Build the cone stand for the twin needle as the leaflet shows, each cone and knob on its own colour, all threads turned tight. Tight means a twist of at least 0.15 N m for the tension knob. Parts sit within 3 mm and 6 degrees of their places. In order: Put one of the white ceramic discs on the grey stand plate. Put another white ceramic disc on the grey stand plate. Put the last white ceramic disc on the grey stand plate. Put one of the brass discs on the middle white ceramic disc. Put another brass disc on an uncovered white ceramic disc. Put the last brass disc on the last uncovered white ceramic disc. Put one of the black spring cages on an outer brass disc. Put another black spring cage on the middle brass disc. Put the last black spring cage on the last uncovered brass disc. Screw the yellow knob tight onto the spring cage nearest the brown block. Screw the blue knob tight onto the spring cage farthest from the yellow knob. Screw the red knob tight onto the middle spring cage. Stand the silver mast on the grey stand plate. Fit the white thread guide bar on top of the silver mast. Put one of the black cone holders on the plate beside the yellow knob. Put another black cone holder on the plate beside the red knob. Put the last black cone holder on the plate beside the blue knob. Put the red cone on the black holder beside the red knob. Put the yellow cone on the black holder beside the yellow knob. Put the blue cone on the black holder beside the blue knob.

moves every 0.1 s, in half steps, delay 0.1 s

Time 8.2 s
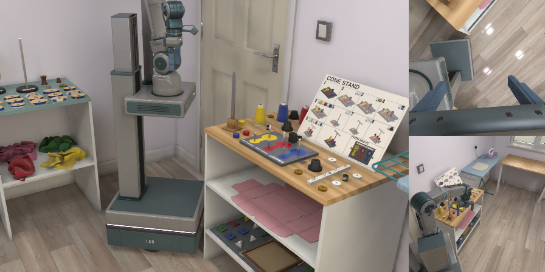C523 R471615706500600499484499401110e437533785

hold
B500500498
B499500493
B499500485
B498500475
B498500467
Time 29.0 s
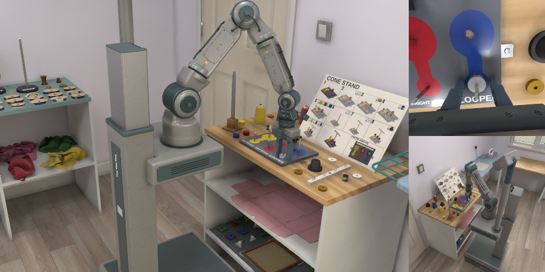C523 R582687639500600499553500415046e538554658

R501474499
R506444497
R520418495
R541414491
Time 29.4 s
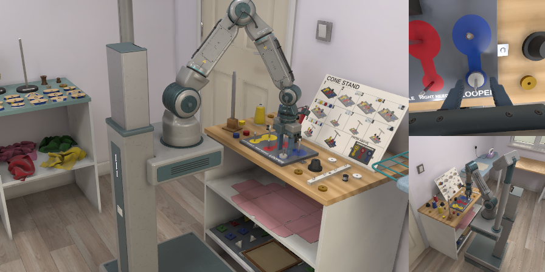C523 R583680638500600500553500415046e535552658

R574434488500500500500
R598466487
R613498491e568552510
R619516497e578566512
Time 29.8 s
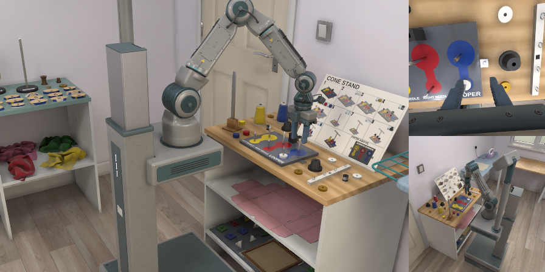C523 R598668636500600500553500415046e533551657

R617526504e579574507
R614530504e576576502
R600538504
R582546502
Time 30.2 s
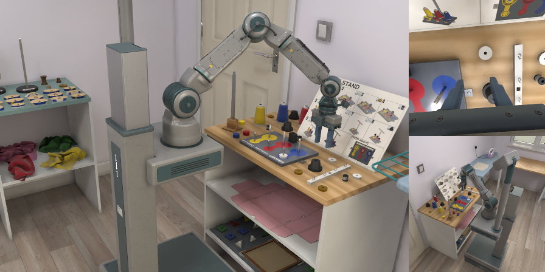C523 R621673637499600499553500415046e549565659

R551550501
R525546501
R508528500
R500512500
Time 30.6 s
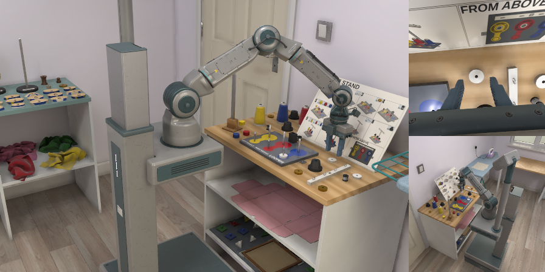C523 R631683637499600499553500415046e559577658

hold
hold
hold
R500514500
R500528503
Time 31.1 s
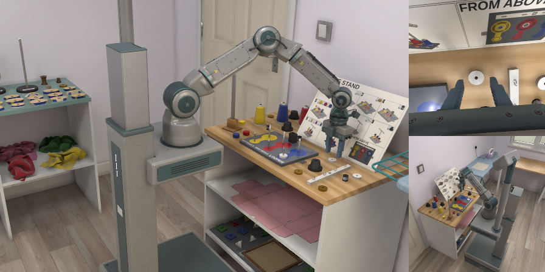C523 R630683637500600499553500415046e559577658

R499534501
R499528501
R499518499
R500510500
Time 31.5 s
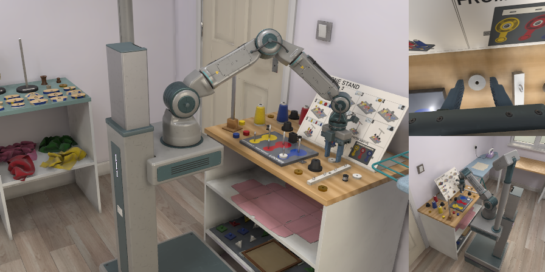C523 R630689637500600500553500416046e561580658

hold
hold
R500500500500500500460
R500500500500500500460
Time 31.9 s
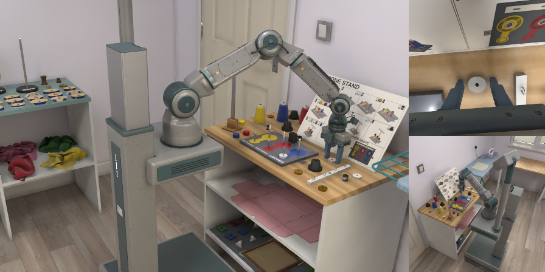C523 R630690637500600500553500415046e561581658

R500500500500500500465
hold
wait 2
R500476500
R497448500
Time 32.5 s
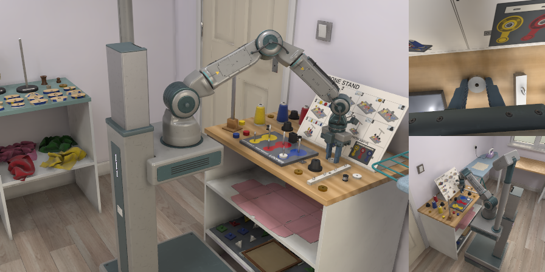C523 R630690637500600500553500415030e561581658

R489418503
R477410508e457444510
R453416517e442434517
R427436525e432430521
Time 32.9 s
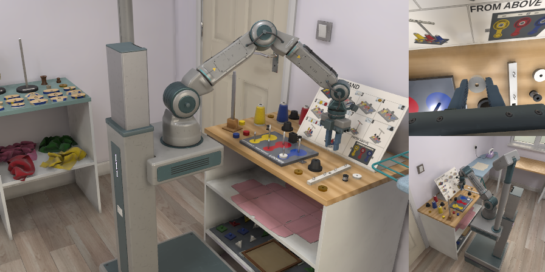C523 R627674638500600500553500415030e555572658

R406458532
R397476534
R396488536
R395490534
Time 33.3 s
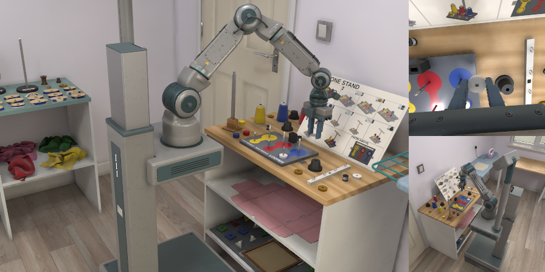C523 R609667645500600500553500415030e541558662

R393490536
R393490536
R394492537
R397500534e431466500
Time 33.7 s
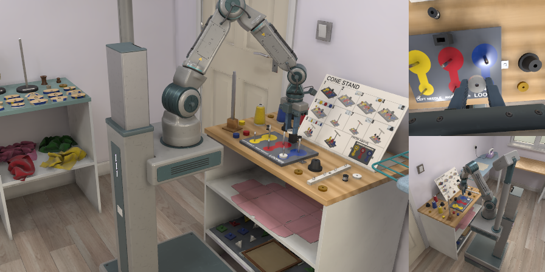C523 R588665652500600500553500415030e525548662

R412518529
R432534524
R460544513
R480540505
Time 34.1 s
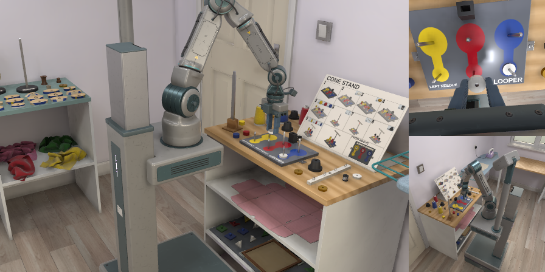C523 R572669657500600500553500415030e515543663

R496526501
R500510500
hold
R500500500
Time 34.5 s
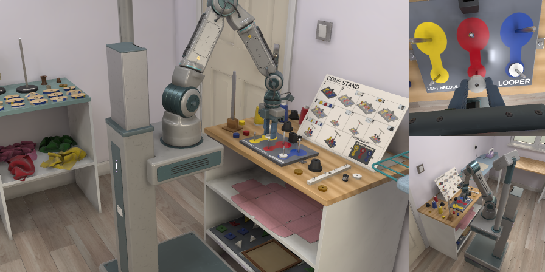C523 R570674658500600500553500415030e518544664

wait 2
R500504500
R501508501
R501512501
R501514501
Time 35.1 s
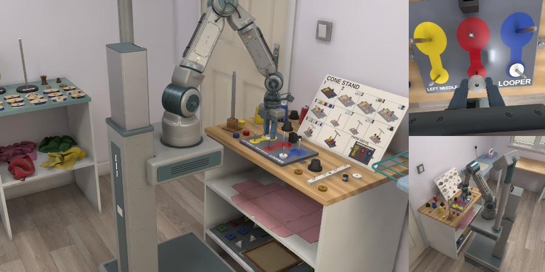C523 R570674658500600500553500415030e518545664

R500526500
R500536500
R500546500
R500546500
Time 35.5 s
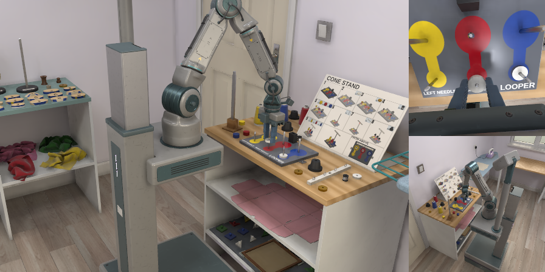C523 R570679658500600500553500415030e522547665

R500536500
R500520500
hold
hold
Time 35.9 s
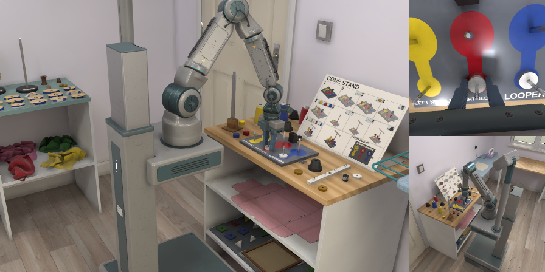C523 R571687658500600500553500415030e528551666

hold
R500500500500500500515
hold
hold
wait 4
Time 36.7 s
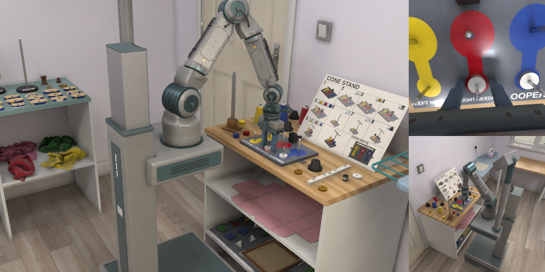C523 R570687658500600500553500415045e528551666

hold
R501472499
R506442494
R520418483
R540418470
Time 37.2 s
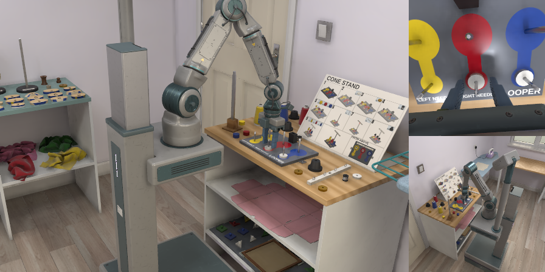C523 R571682658500600500553500415045e524548665

R569442451e503496483
R586472434e543518490
R598498426
R601508426
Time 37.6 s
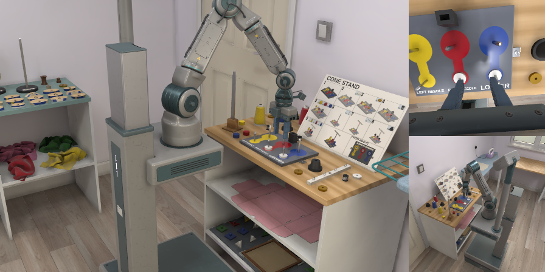C523 R583669649500600500553500415045e524547662

R598512429
R598514429
R599514427
R599514427
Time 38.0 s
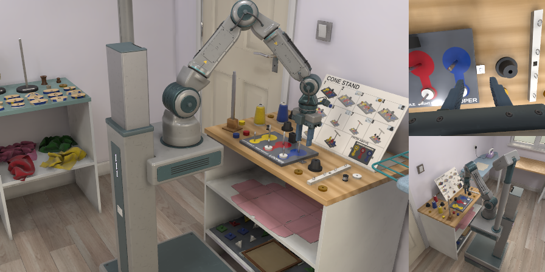C523 R602671634499600499553500415045e540555657

R598512429e572564465
R598512429e569568462
R598514429e567572455
R598516429e565576446
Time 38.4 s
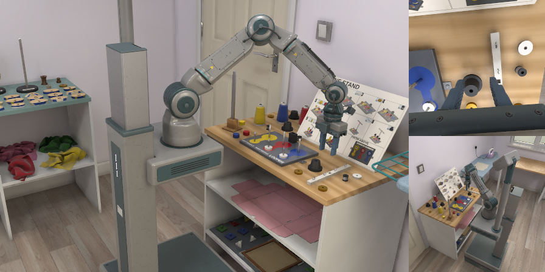C523 R622674620499600499554500416045e554568650

R592522434e558580445
R579528444e549580447
R555536462e536568463
R530536477
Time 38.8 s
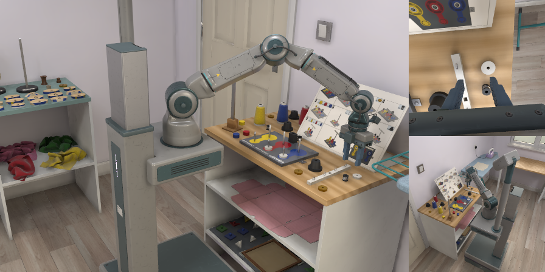C523 R640678607499600499554500416045e566584639

R513524490
hold
R501500501
hold
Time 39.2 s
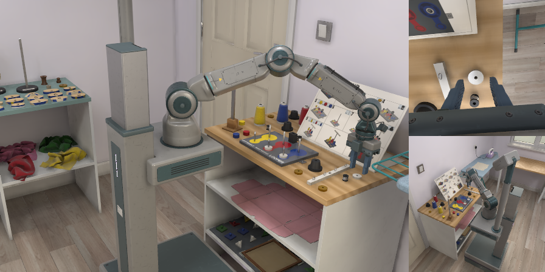C523 R644683603499600499554500416045e570591636

hold
hold
R499514501
R499530501501500499500
